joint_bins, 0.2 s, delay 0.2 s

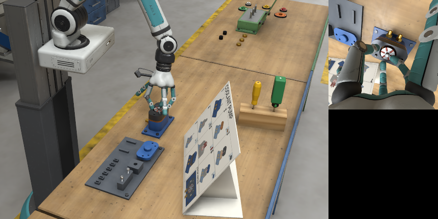R joints 1 27 127 -29 32 -21, 457 -71 105, -4 -25 -97, 70 68 -21, 39, tips 0 -27 147, 112 -36 129, 16 22 146, -17 22 147, -113 -37 129. Torso joints 809. Base. Camera 853 -1444 1020, -22 81 -55, 96 28 3

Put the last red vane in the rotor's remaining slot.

128 127 128 129 130 127 64 128 128 128 128 128 128 128 128 129 128 128 128 128 128 128 128 128 128 128
